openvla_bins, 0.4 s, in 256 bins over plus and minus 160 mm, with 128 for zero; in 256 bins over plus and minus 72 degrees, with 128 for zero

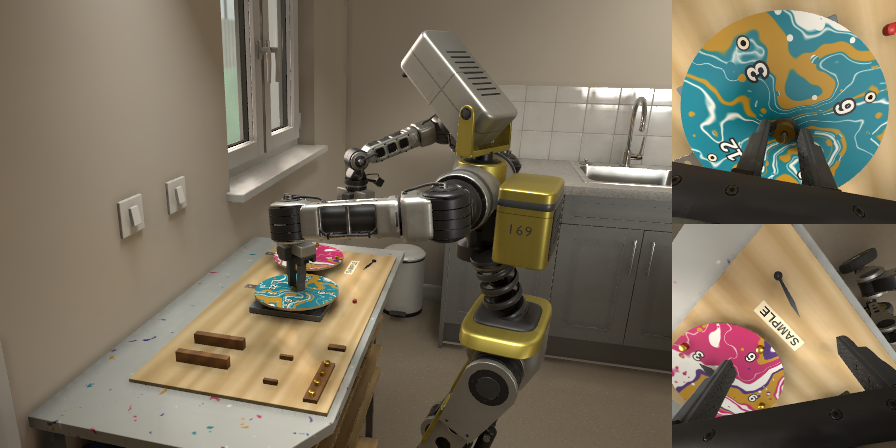R 58 11 1659, -1 95 30, 71 22 -67, 110. L -103 156 1435, -1 95 30, 63 24 -74, 30. Base. Camera 651, 1 -95 -30

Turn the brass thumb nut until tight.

128 128 128 128 128 128 255 128 128 128 128 127 128 1 128 128 128
